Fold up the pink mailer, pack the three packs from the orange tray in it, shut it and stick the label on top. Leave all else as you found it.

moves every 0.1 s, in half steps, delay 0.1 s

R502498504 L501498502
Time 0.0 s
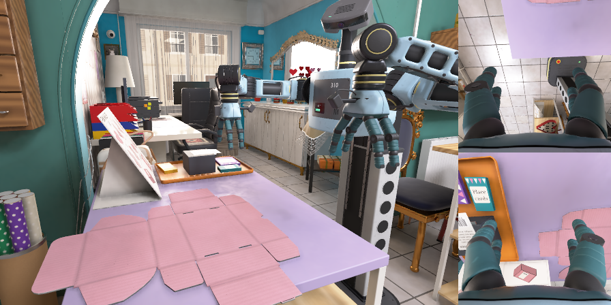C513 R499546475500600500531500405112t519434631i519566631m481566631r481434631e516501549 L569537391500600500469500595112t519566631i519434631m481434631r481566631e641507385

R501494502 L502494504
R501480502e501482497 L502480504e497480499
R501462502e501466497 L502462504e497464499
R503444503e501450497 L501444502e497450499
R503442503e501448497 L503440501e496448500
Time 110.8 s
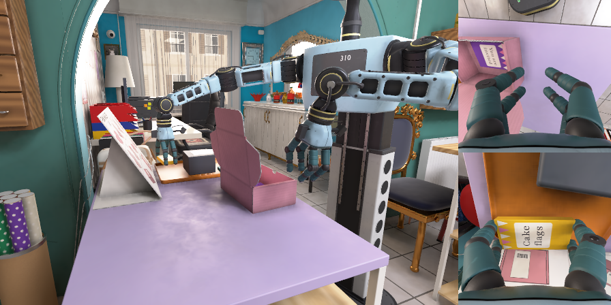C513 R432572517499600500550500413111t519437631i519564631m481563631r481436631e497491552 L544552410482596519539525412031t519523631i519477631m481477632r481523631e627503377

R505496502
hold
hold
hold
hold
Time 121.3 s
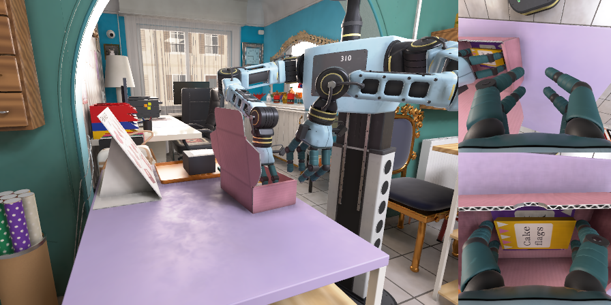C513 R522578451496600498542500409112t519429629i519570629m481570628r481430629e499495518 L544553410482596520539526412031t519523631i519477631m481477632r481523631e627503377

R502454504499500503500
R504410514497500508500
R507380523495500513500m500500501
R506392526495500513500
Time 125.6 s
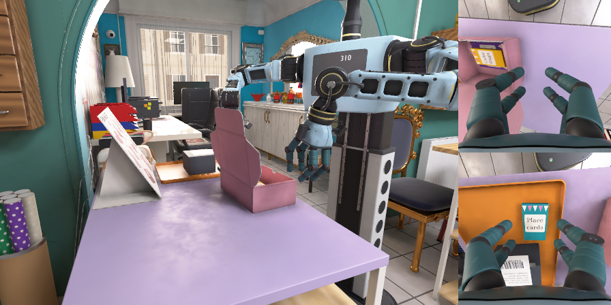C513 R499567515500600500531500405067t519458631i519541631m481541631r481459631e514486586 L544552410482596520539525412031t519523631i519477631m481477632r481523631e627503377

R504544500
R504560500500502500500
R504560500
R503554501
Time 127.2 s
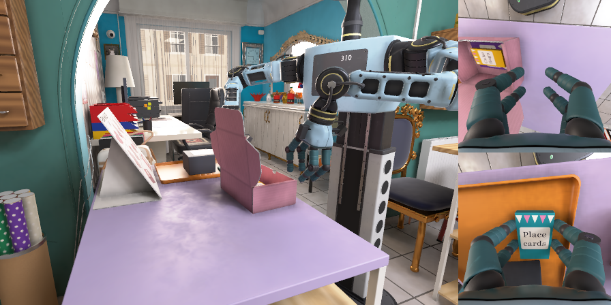C513 R500581515500600500529500404050t519467631i519534631m481533631r481467631e510489581 L544553410482596520539525412031t519523631i519477631m481477632r481523631e627503377

Rt500510498i500482496m500482496r500517496
R502498504r500517497
R502486504m500484497
R508464503i500484497
R518434506
R523432508
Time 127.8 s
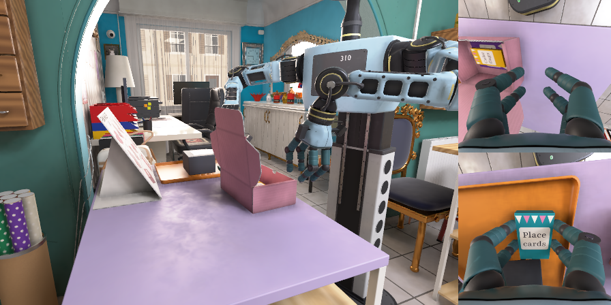C513 R501576515500600500529500404050t519467631i519533631m481533631r481467631e512488584 L543553410482596520539525412031t519523631i519477631m481477632r481523631e627503377

R518452508
hold
hold
hold
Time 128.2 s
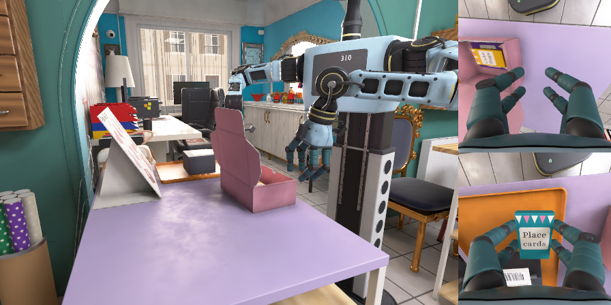C513 R503570516500600500529500404050t519467631i519533631m481533631r481467631e514487587 L544552410482596520539525412031t519523631i519477631m481477632r481523631e627503377

hold
R515466468
R525432435499498503500e461488458
R534410410e446478438
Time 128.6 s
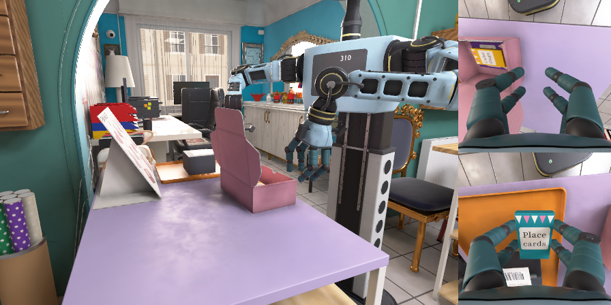C513 R504568514500600500529500404050t519467631i519533631m481533631r481467631e512486584 L544552410482596519539525412031t519523631i519477631m481477632r481523631e627503377

R537406400500496504500
R539412397499496503500
R541420394499496503500
R541434390497496503500
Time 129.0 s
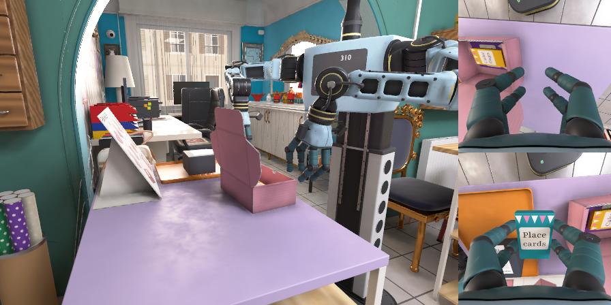C513 R510552497498600500531500405050t519467631i519533631m481533631r481467631e502482570 L544553410482596519539525412031t519523631i519477631m481477632r481523631e627503377

R540450384497494503500e453470372
R539476380496494506500
R539502380496492506500
R536530383494492507500
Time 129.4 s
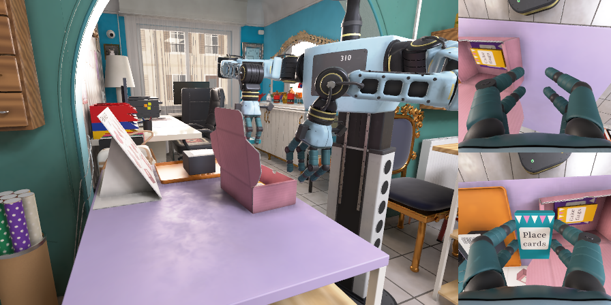C513 R516545477495600499534501406050t519467631i519533631m481533631r481467631e495478547 L544553410482596519539525412031t519523631i519477631m481477632r481523631e627503377

R532552389495490509500
R528568400494488511500
R522576413494488511500e510530398
R512586434497490499500
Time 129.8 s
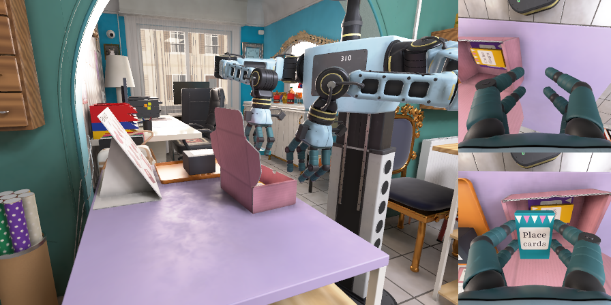C513 R522555457489599497540501408050t519467631i519533631m481533631r481467631e496482526 L544553410482596519539525412031t519523631i519477631m481477632r481523631e627503377

R501594456504494488500
R495588478505498485500
R495574493502500488500
R496552502
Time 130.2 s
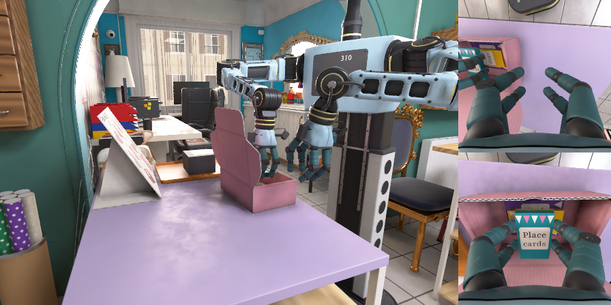C513 R522568451495600499542501409050t519467631i519533631m481533631r481467631e498490519 L544553410482596520539525412031t519523631i519477631m481477632r481523631e627503377

R500536504
hold
R501508502
hold
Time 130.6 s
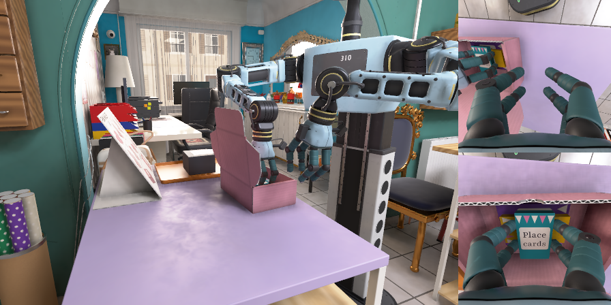C513 R522574451497600499542500409050t519467631i519533631m481533631r481467631e498492519 L544552410482596520539525412031t519523631i519477631m481477632r481523631e627503377

hold
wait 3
R500500504
hold
hold
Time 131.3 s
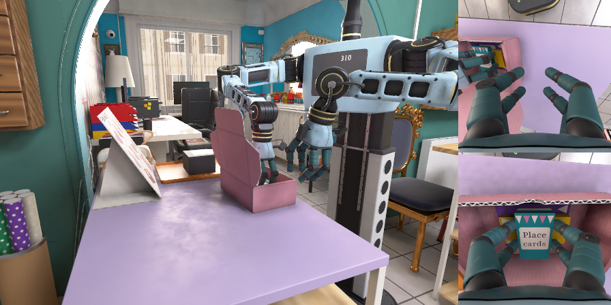C513 R522574451497600498542500409050t519467631i519533631m481533631r481467631e498493519 L544553410482596520539526412031t519523631i519477631m481477632r481523631e627503377

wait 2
Rt500505499i500492499m500492499r500508499
Rt500499500i500500501m500499500r500499500
Rt500498500i500502500m500502500r500498500
Rt500496500i500504500m500504500r500496500
Rt500494500i500507500m500507500r500494500
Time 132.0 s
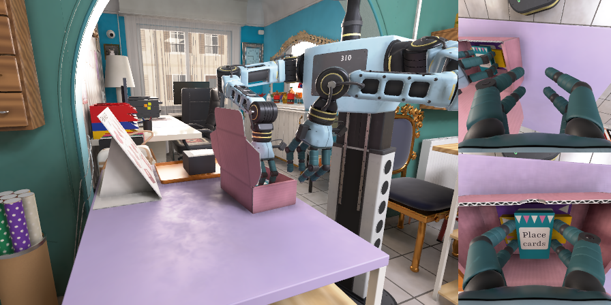C513 R522574451497600498542500409053t519465631i519534631m481534631r481465631e498493519 L544552410482596520539525412031t519523631i519477631m481477632r481523631e627503377

Rt500494500i500508500
Rt500496500i500507500
Rt500499500i500506500m500502500
R501486502
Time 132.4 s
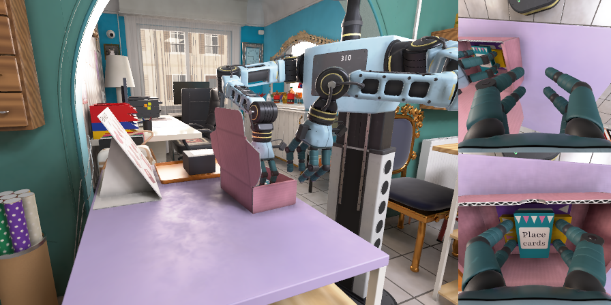C513 R522574451497600498542500409066t519459631i519541631m481540631r481460631e498493519 L544553410482596520539526412031t519523631i519477631m481477632r481523631e627503377

R501462502i500502500
R502430506498500505500i500498500
R503402512494500516500i500497500e492444516
R504392516490500524500e492434518 Le498500501
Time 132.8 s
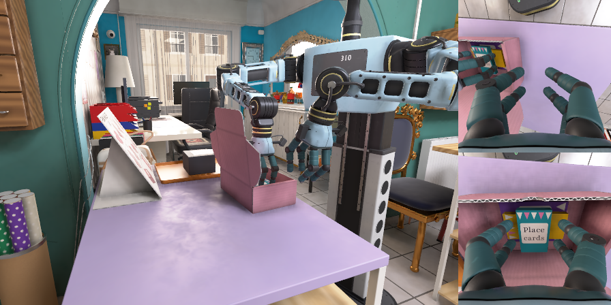C513 R522567451496600498542500409067t519459631i519543631m481540631r481459631e497488521 L544553410482596520539526412031t519523631i519477631m481477632r481523631e627503377

R504398520489500526500e496436517
R505424517491500521500
R502456510
hold
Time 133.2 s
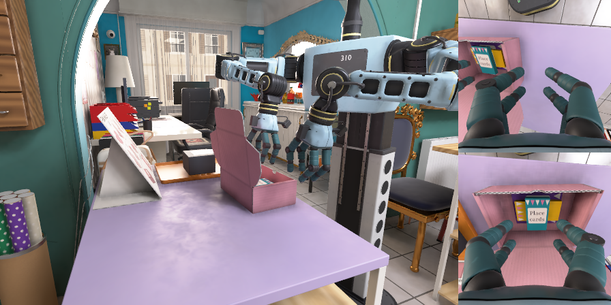C513 R522551454482598491542499409066t519459631i519541631m481540631r481459631e496479524 L544553410482596520539526412031t519523631i519477631m481477632r481523631e627503377

hold
R501498502
hold
B499500499
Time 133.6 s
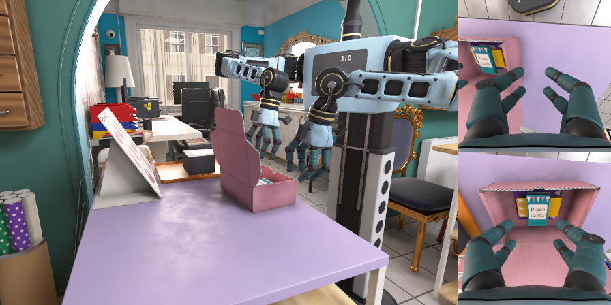C513 R522550454481598491542500409066t519459631i519541631m481540631r481459631e496478524 L544553410482596520539526412031t519523631i519477631m481477632r481523631e627503377

B493504489
B481509472
B470515455
B465518447
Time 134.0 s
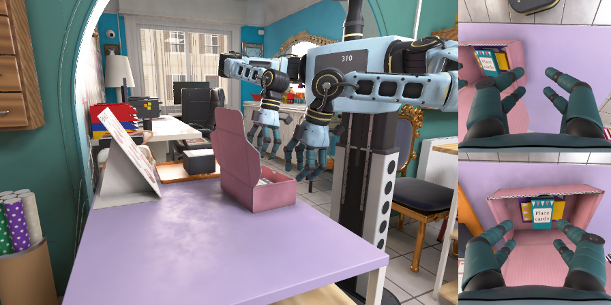C513 R526551461481598493536500407066t519459631i519541631m481540631r481459631e506478533 L544553416483596521533526409031t519523631i519477631m481477632r481523631e626503378

B466518450
B474514461
B487507480
hold
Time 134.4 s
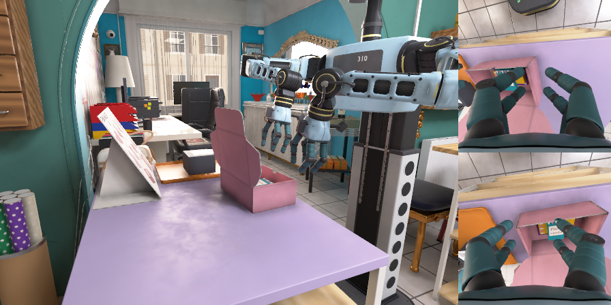C513 R536550473480598495525500403065t519459631i519541631m481540631r481459631e523479547 L549552426485596523522526406031t519523631i519477631m481477632r481523631e624504379

hold
hold
hold
hold
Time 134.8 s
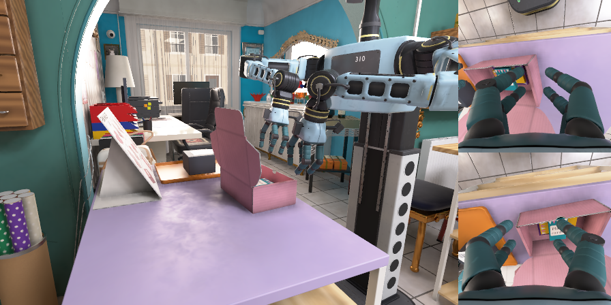C513 R534550473480598495525500403065t519459631i519541631m481540631r481459631e522478547 L547553426486596523523525406031t519523631i519477631m481477632r481523631e624503379

hold
hold
hold
hold
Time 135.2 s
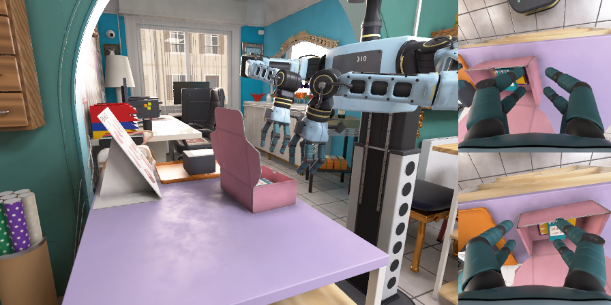C513 R534550473480598495525500403065t519459631i519541631m481540631r481459631e522478546 L548553426486596523523526406031t519523631i519477631m481477632r481523631e624503379

hold
hold
hold
Rt500510500i500491500m500490500r500510500
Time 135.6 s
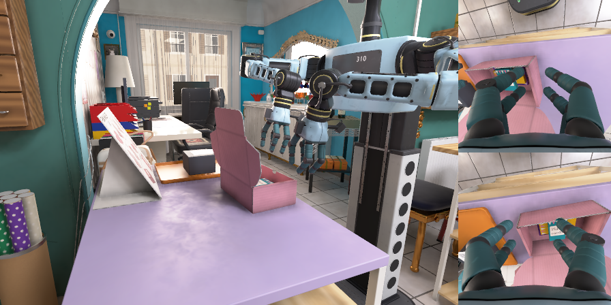C513 R535550473480598495525500403065t519459631i519541631m481540631r481459631e522478546 L548552426485596523522525406031t519523631i519477631m481477632r481523631e624503379

Rt500513500i500488500m500488500r500512500
Rt500512500i500488500m500488500r500512500
Rt500510500i500488500m500488500r500512500
Rt500505500i500495500m500495500r500505500
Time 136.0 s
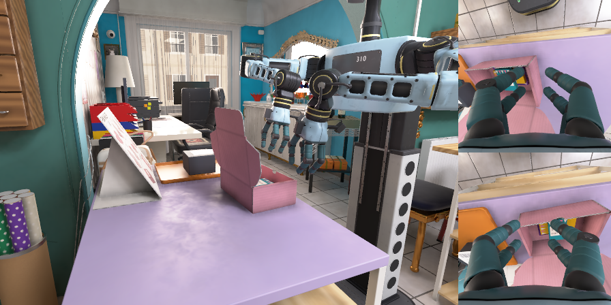C513 R535550473480598495525500403040t519473631i519529631m481528631r481471631e522478546 L548553426485596523522526406031t519523631i519477631m481477632r481523631e624503379

Rt500504500i500495500m500495500r500505500
Ri500496499m500496499r500504499
Ri500497500m500498500r500502500
Rt500503500i500495499m500495499r500505499
Rt500501500i500499500m500500501r500501500
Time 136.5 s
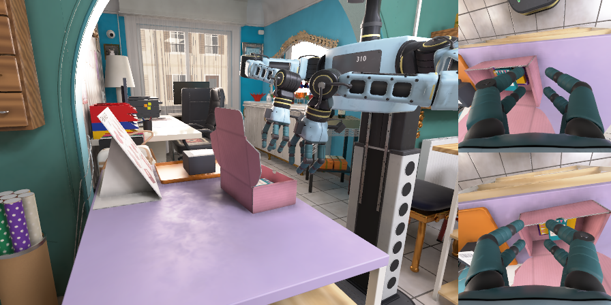C513 R535550473480598495525500403030t519477631i519523631m481523631r481477631e522478546 L548553426485596523522526406031t519523631i519477631m481477632r481523631e624503379

R491488495501492502500
R466462482505470507500t500499500m500501500
R440434466507446512500
R427416459511426515500
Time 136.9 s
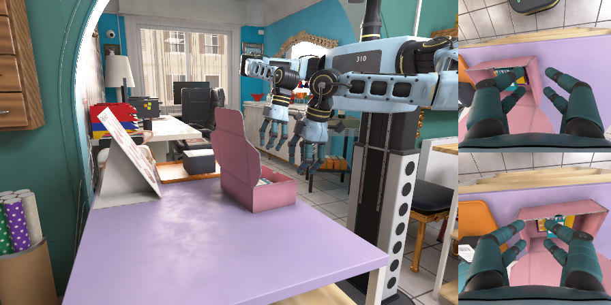C513 R530545470478597494538503408029t519477631i519523631m481523631r481478631e522476546 L548552426485596523522525406031t519523631i519477631m481477632r481523631e624503379

R424408458514418518500 L493504503501494497500
R427404459515414520500 L469518504501480491500
R428400463518412523500e510454487 L447532507503470486500
R431402464519408525500e511456485 L434544508501470487500
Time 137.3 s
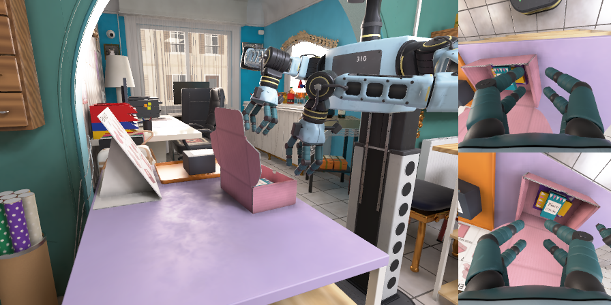C513 R517529462472595489577516438029t519477631i519523631m481522631r481478631e524469544 L544555426488597522532525409031t519523631i519477631m481477632r481523631e619505381

R433408465522404528500e511460485 L439550510501478491500
R436416466526398530500e510468483 L460554512
R440432466532394534500e509476481 L481556512
R443452467535392537500e507484480 L494556511
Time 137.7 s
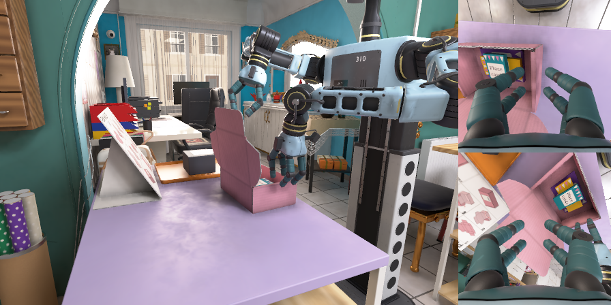C513 R504514455463591483593538502029t519477631i519523631m481522631r481478631e525463541 L535566428490597522541524412031t519523631i519477631m481477632r481523631e611509386

R448478469532404534500 L498550510
R455508475521438524500 L499530507
R462532481509470511500
R470542486
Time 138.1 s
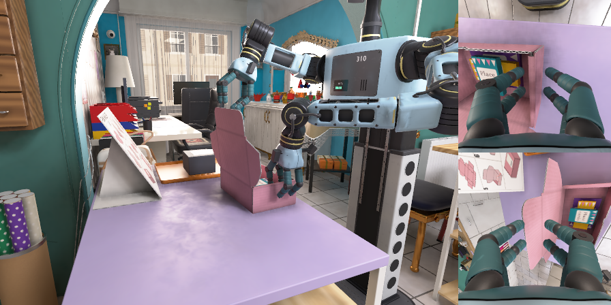C513 R497514451458589480581546537029t519477631i519523631m481523631r481478631e526463538 L535571428490597522541524412031t519523631i519477631m481477632r481523631e611511387

R479538491
R490524498
hold
hold
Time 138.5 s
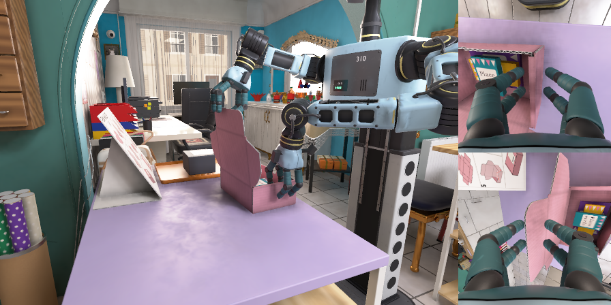C513 R494519449458589480580546538029t519477631i519523631m481523631r481478631e525466537 L535571428489597522541524412031t519523631i519477631m481477632r481523631e611511387

hold
Rt500503500i500497500m500497500r500502500 Lt500497500i500503500m500505499r500496500
Rt500504500i500496500m500496500r500504500 L501500502t500495500i500504500m500506499r500495500
Rt500504500i500496500m500496500 Li500504500m500506500r500495500
Rt500504500i500496500m500496500r500504500 Lt500495500i500504500m500505500r500495500
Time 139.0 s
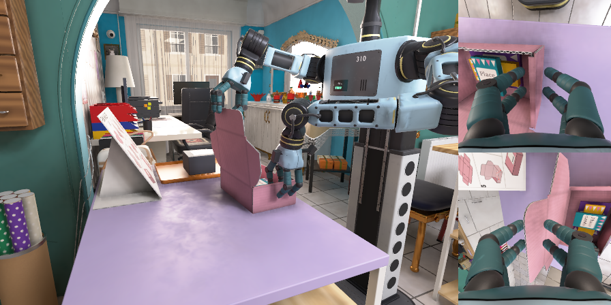C513 R494519449458588480580547538024t519480631i519520631m481520631r481480631e525466537 L535571428489597522541524412025t519520631i519479631m481481631r481520631e611511387

Rt500504500i500496500m500496500r500504500 Lt500495500i500504500m500504500r500495500
Rt500504500i500496500m500496500 Lt500495500i500504500m500505500r500495500
Rt500504500i500496500m500496500r500504500 Lt500495500i500504500m500505500r500495500
Rt500504500i500496500m500496500r500504500 Lt500499500i500504500m500505500r500499500
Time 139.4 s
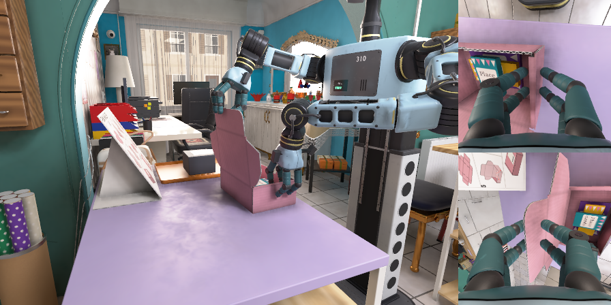C513 R494519449458588480580547538015t519484631i519516631m481516631r481484631e525466537 L535571428489597522541524412015t519515631i519483631m481486631r481515631e611511387

Rt500504500i500496500m500496500 Lt500501500i500504500m500505500r500501500
Rt500504500i500496500m500496500r500504500 Li500504500m500505500
Rt500505500i500496500m500496500r500504500 Li500504501m500500499
Rt500505500i500496500m500496500 Li500504501m500499500
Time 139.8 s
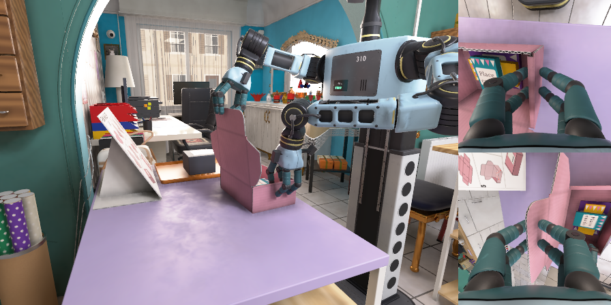C513 R494519449458588480580547538006t519489631i519512631m481511631r481488631e525466537 L535571429489597522541524412011t519515631i519488631m481490632r481515631e611511387

Rt500499500i500501500m500498500r500504500 Li500505500
Rt500499500i500501500m500501500r500504500 Li500503500
Rt500504499i500496499m500496499r500503499 Lt500494498i500509496m500508497r500491497
Rt500511496i500486494m500487494r500511494 Lt500489495i500517491m500517492r500482492
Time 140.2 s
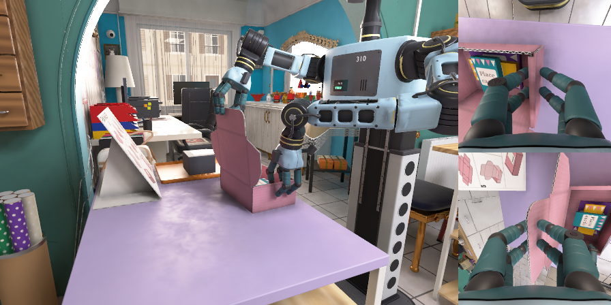C513 R494519449458588480580547538005t519490631i519511631m481511631r481490631e525466537 L535571429489597522541524412008t519515631i519490632m481489631r481515631e611511387

Rt500516493i500478489m500478489r500519489 Lt500484493i500524486m500524487r500475488
Rt500516492i500477487m500476487r500522488 Lm500522488
R503498501499500503500r500520489 Lt500487494r500478489
R514498507496500510500i500479488m500478488
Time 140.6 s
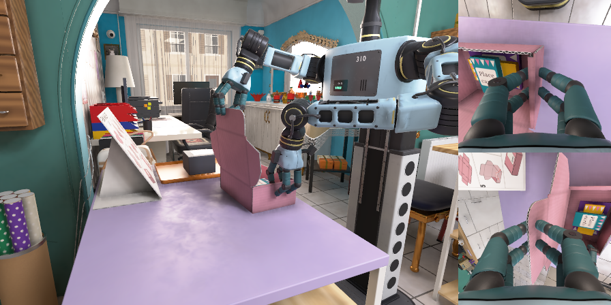C513 R494519449458589480580546538000t519493631i519508630m481508630r481493630e525466537 L534571428489597521541524412004t519512630i519492631m481492630r481512630e611511387

R527502513491500521500i500479489
R533506517486500534500
R532514515481500543500
R522524510477502549500e498502516
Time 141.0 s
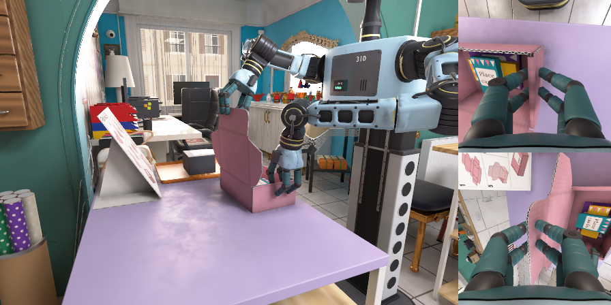C513 R498519451444579474571562534000t519493631i519508630m481508630r481492630e525465542 L535571429489597521541524412004t519512630i519492631m481492630r481512630e611511387

R513534505477502553500
R505546502477500553500
R498554501477500553500i500482490m500482490
R492560497476500551500
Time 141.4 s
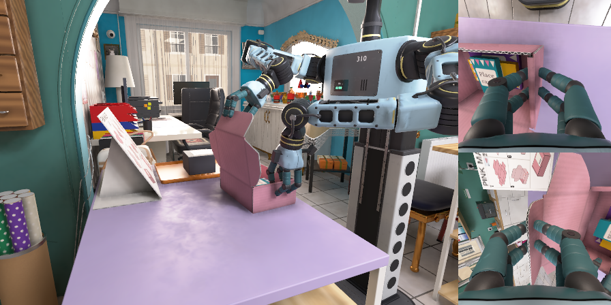C513 R499524452424554464548584523000t518492631i519506629m481506629r481492630e524468541 L535571429489597521541524412004t519512630i519492631m481492630r481512630e611511387

R487564495476500551500
R481572491473500555500
R476576488473500559500
R482560492478498546500e508590456
